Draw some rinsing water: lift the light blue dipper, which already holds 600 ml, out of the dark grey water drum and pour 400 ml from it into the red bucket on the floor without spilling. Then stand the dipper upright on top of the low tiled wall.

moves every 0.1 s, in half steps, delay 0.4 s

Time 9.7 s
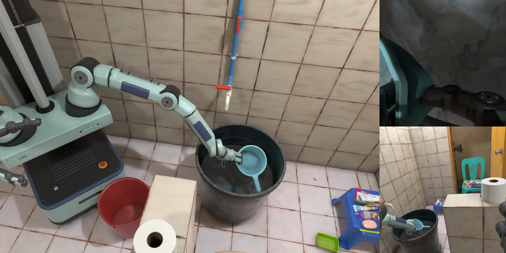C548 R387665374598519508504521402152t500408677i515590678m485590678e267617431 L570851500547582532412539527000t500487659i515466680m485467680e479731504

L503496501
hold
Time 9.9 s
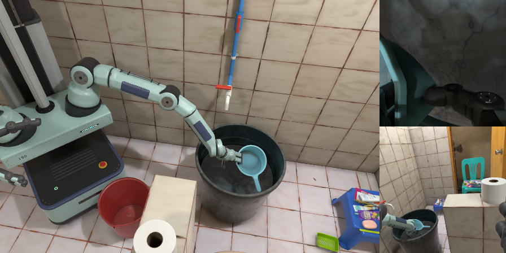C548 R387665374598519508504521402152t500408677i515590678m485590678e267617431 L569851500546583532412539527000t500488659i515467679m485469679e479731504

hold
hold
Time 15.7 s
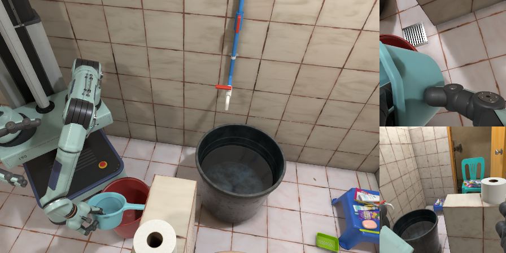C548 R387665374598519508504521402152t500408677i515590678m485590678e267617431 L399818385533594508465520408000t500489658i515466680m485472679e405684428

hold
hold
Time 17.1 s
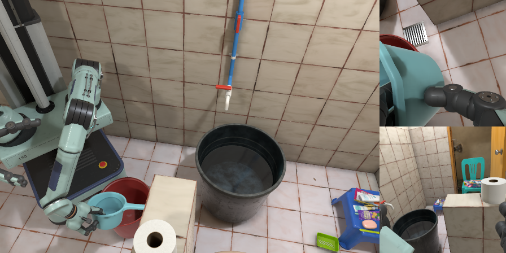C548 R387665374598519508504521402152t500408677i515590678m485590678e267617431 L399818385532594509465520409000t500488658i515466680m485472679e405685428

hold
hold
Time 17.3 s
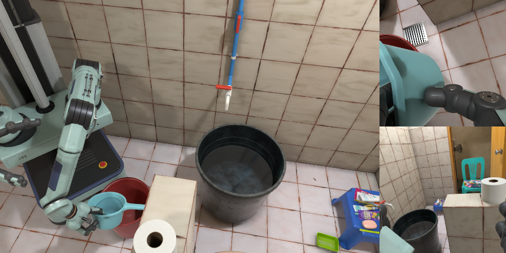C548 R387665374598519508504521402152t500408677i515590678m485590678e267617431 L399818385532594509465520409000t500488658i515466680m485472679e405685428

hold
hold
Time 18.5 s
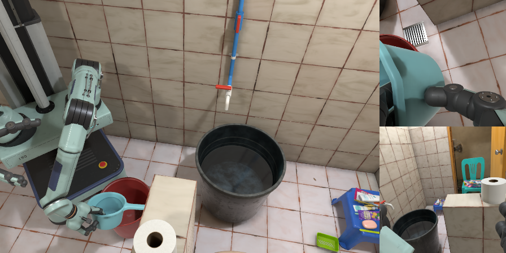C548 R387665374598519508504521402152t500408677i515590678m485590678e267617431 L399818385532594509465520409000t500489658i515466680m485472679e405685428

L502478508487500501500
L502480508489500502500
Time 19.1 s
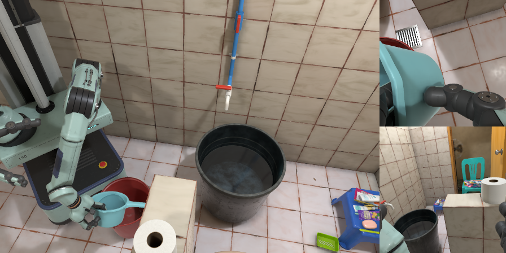C548 R387665374598519508504521402152t500408677i515590678m485590678e267617431 L401813387530595495464507407000t500488658i515466680m485472679e408674433

L502488508493500500500
L500488507493500500500
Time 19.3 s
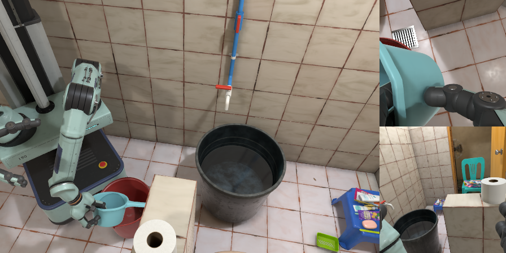C548 R387665374598519508504521402152t500408677i515590678m485590678e267617431 L402812387529595491464502407000t500488658i515466680m485472679e407671434

L502488508494500501500
L503488510494500501500
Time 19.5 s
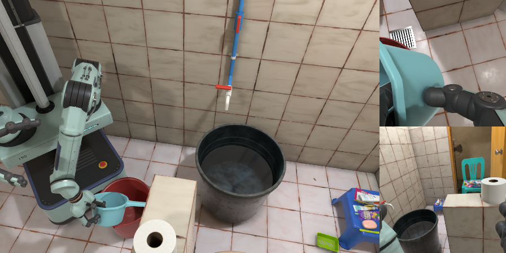C548 R387665374598519508504521402152t500408677i515590678m485590678e267617431 L401811388528595487465498407000t500488658i515466680m485472679e407668435

L502490511494500501500
L502490511493500500500e494486506
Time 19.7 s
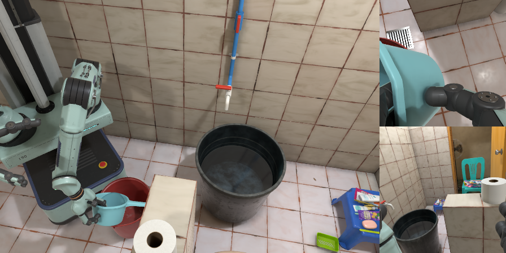C548 R387665374598519508504521402152t500408677i515590678m485590678e267617431 L402810389528595483465494407000t500489658i515466680m485472679e406666436

L503492512493500500500e501490506
L502490511494500501500e507492508
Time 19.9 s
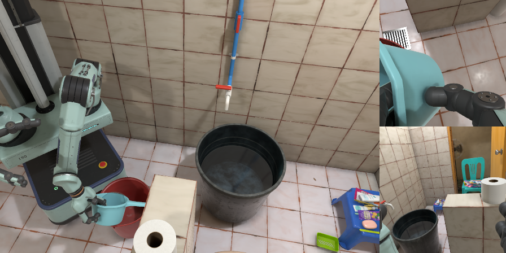C548 R387665374598519508504521402152t500408677i515590678m485590678e267617431 L402809389527594480465490407000t500489658i515466680m485472679e406664437

L502490511494500501500e514494508
L502490511493500500500e516496507
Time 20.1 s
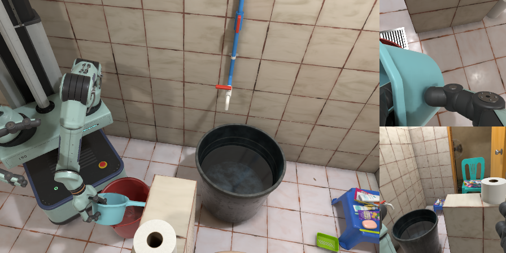C548 R387665374598519508504521402152t500408677i515590678m485590678e267617431 L402808390526594476465486407000t500488658i515466680m485472679e407663438

L501492513493500500500e517500506
L503494512492500502500e518500508
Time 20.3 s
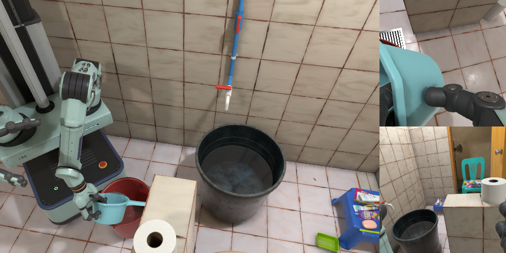C548 R387665374598519508504521402152t500408677i515590678m485590678e267617431 L402807391526593472465482408000t500488658i515466680m485472679e407662438

L503494512492500502500e520502507
L503492512494500501500e521502509
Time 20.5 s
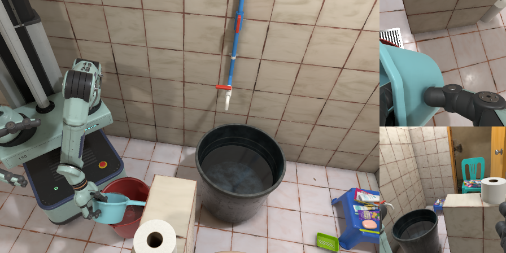C548 R387665374598519508504521402152t500408677i515590678m485590678e267617431 L402807392525592469465479409000t500488658i515466680m485472679e409661439

L503492512493500500500e520504507
L503494512491500501500e520506507
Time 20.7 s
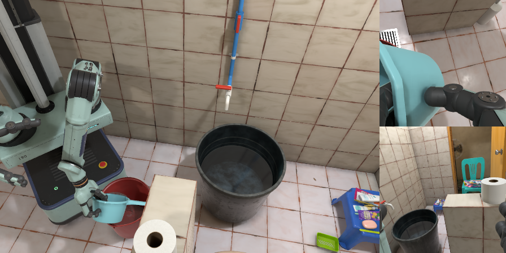C548 R387665374598519508504521402152t500408677i515590678m485590678e267617431 L402806393525591466465475410000t500489658i515466680m485472679e412661440

L503494512492500502500e517508506
L503494512492500502500e517508506
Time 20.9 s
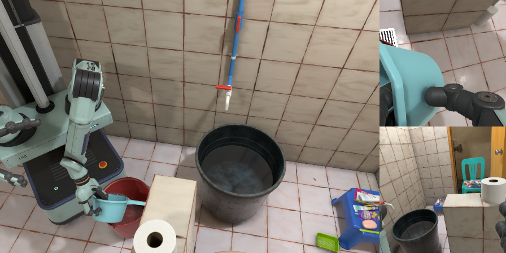C548 R387665374598519508504521402152t500408677i515590678m485590678e267617431 L403806394524589462465471411000t500489658i515466680m485472679e415662441

L501494513492500502500e517508506
L501496513491500501500e518512503
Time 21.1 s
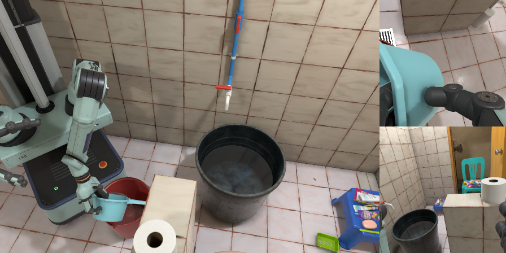C548 R387665374598519508504521402152t500408677i515590678m485590678e267617431 L403805395523588459466468412000t500488658i515466680m485472679e418662442

L503496512493500500500e518512503
L502496511494500501500e514510504
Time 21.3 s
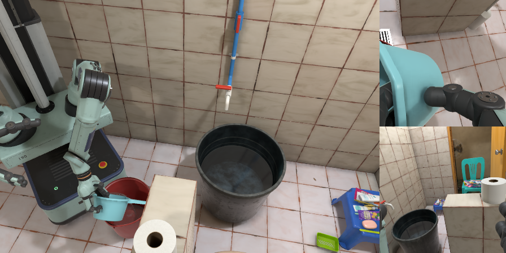C548 R387665374598519508504521402152t500408677i515590678m485590678e267617431 L403805396523587456466464413000t500488658i515466680m485471679e421663443

Le506504503
Le500502500
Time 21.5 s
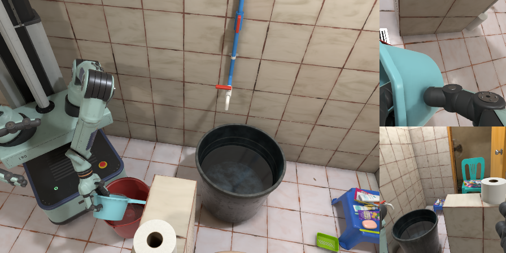C548 R387665374598519508504521402152t500408677i515590678m485590678e267617431 L403804397522585452466461414000t500488658i515466680m485471679e423664443

Le495500499
Le496498500
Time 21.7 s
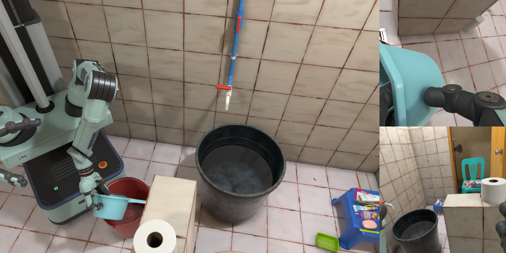C548 R387665374598519508504521402152t500408677i515590678m485590678e267616431 L403804398522583449466458416000t500488658i515466680m485471679e426666444

Le496498500
Le496498500
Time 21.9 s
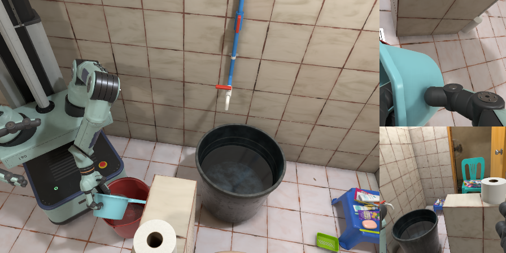C548 R387665374598519508504521402152t500408677i515590678m485590678e267617431 L404804399521583448467456417000t500488658i515466680m485472679e427666444

Le496498500
Le495500499
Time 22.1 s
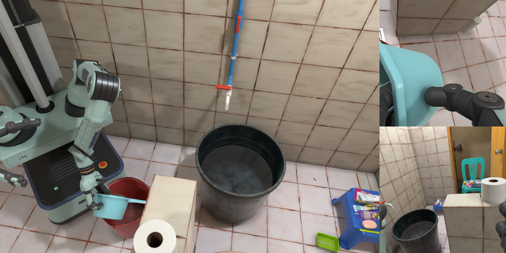C548 R387665374598519508504521402152t500408677i515590678m485590678e267617431 L403804399521583448467456417000t500488658i515466680m485472679e427666444

Le496500498
L500498500e492498498
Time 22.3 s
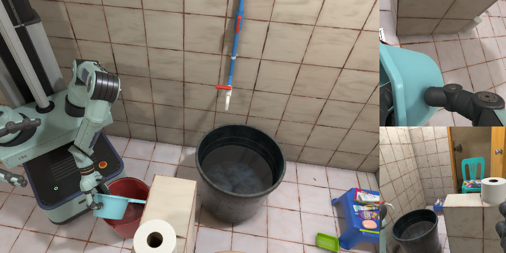C548 R387665374598519508504521402152t500408677i515590678m485590678e267617431 L403804399521583448467456417000t500488658i515466680m485471679e427666444

L500500496506500499500e482492497
L497502488514500496500e465486492
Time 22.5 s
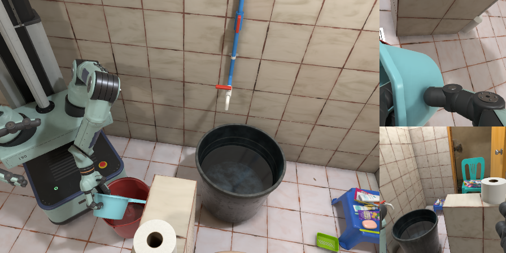C548 R387665374598519508504521402152t500408677i515590678m485590678e267617431 L403804399521583448467456417000t500488658i515466680m485471679e427666444

L496506477522500494500e444476486
L495508471529500495500e419472480
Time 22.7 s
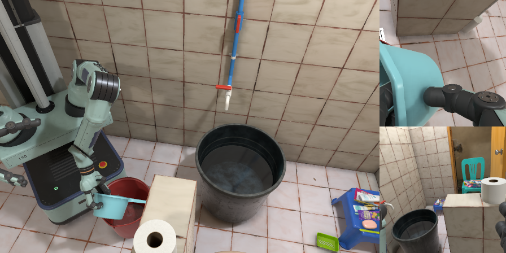C548 R387665374598519508504521402152t500408677i515590678m485590678e267617431 L403804399521583448467456417000t500487658i515466680m485471679e427666444

L495510471531500494500e409476478
L494510478529500495500e399484477
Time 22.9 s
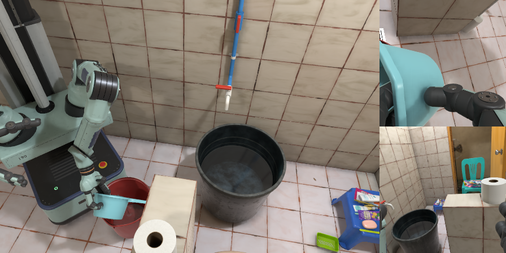C548 R387665374598519508504521402152t500408677i515590678m485590678e267617431 L404804398521583449467457416000t500488658i515466680m485472679e426666444

L495510480527500494500e399492477
L495508480522500494500e426502480
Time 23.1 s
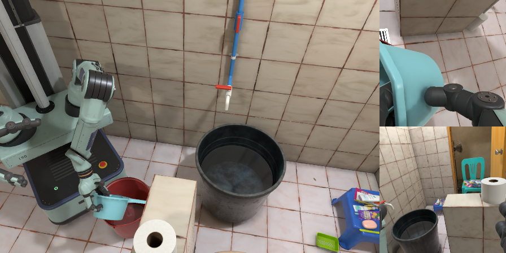C548 R387665374598519508504521402152t500408677i515590678m485590678e267617431 L403805396523586455466464413000t500488658i515466680m485472679e421664443

L496510481519500496500e463514484
L497514488519500496500e496524486
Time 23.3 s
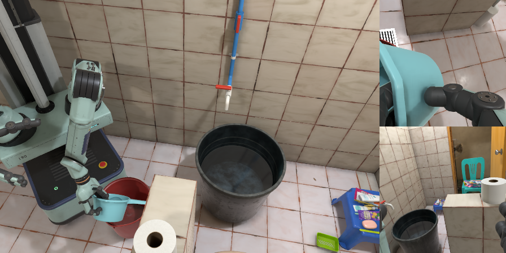C548 R387665374598519508504521402152t500408677i515590678m485590678e267617431 L403806393525590465465474410000t500488658i515466680m485471679e412661440

L497516488522500494500e522536485
L497522488528500493500e535554480
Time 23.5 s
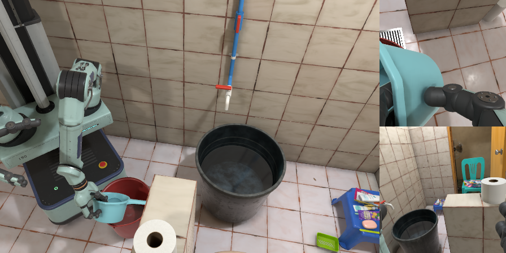C548 R387665374598519508504521402152t500408677i515590678m485590678e267617431 L402808391526593474465484408000t500488658i515466680m485471679e402661438

L496528486533500493500
L496532489535500493500
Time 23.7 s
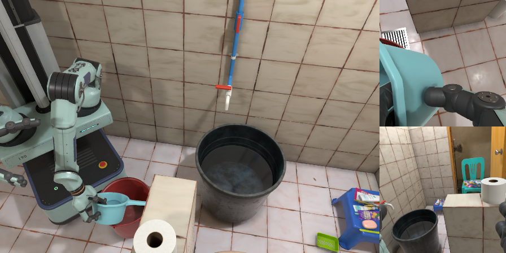C548 R387665374598519508504521402152t500408677i515590678m485590678e267617431 L402809389527594480465490407000t500488658i515466680m485471679e397662436

L497534490535500493500
L499536494535500493500
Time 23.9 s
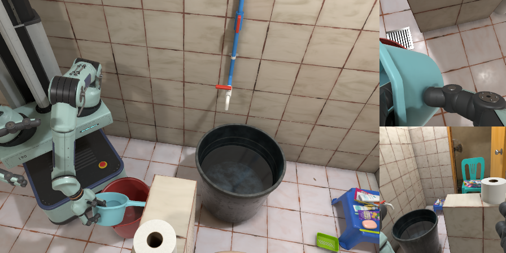C548 R387665374598519508504521402152t500408677i515590678m485590678e267617431 L402811388529595486465497406000t500488658i515466680m485471679e399666434

L499534498531500494500
L498526501523500496500
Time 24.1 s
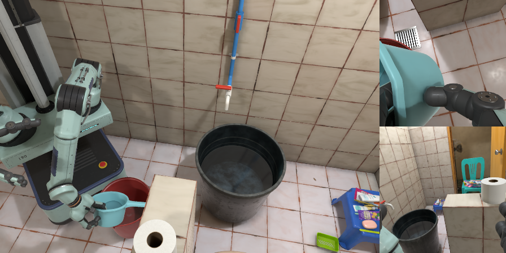C548 R387665374598519508504521402152t500408677i515590678m485590678e267617431 L402814386531595497465509407000t500489658i515466680m485472679e402673432

L500514500514500496500
hold
